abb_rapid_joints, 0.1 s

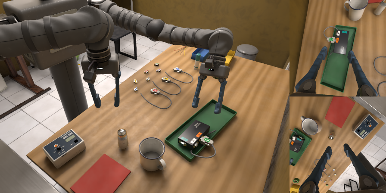R joints 110 30 -96 88 -113 115 -117, 565 -138 210, 2 0 -100, -70 -71 -2, 44. L joints 78 14 -40 35 -141 103 67, 779 157 117, 22 -51 -83, -97 -3 -24, 76. Camera 998 -433 657, -52 57 -64, 74 67 0
T_ROB_R: MoveAbsJ [109.6,30.4,-96.2,87.7,-112.5,115.0,-116.7], vmax, fine, tool0;
T_ROB_R: g_MoveTo 43.7;
T_ROB_L: MoveAbsJ [78.2,14.4,-40.1,34.6,-140.5,102.9,67.1], vmax, fine, tool0;
T_ROB_L: g_MoveTo 75.9;

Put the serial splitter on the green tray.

T_ROB_L: MoveAbsJ [82.3,16.5,-41.6,35.9,-140.5,108.7,66.2], vmax, fine, tool0;
